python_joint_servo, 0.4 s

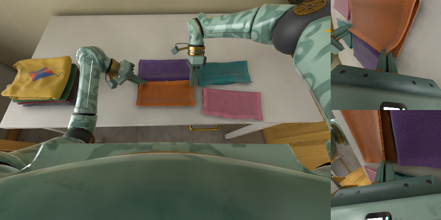R joints 94 11 -121 58 -86 105 -86, 469 -121 807, -57 0 -82, 82 0 -57, 3. L joints 26 9 -6 97 100 -125 -114, 470 110 805, 0 -71 -71, -3 71 -71, 3. Torso joints 283. Base. Head 0 69. Camera 145 0 1291, 36 0 -93, 0 -100 0
right.servo_j([1.643, 0.197, -2.115, 1.012, -1.496, 1.830, -1.493])
right.gripper.move(0.003)
left.servo_j([0.449, 0.160, -0.105, 1.687, 1.752, -2.175, -1.994])
left.gripper.move(0.003)
torso.move(0.283)
base.move(0.000, 0.000, 0.000)
head.move(0.002, 1.200)

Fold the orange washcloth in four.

right.servo_j([1.641, 0.191, -2.119, 1.000, -1.493, 1.843, -1.506])
right.gripper.move(0.015)
left.servo_j([0.451, 0.161, -0.106, 1.685, 1.753, -2.175, -1.992])
left.gripper.move(0.015)
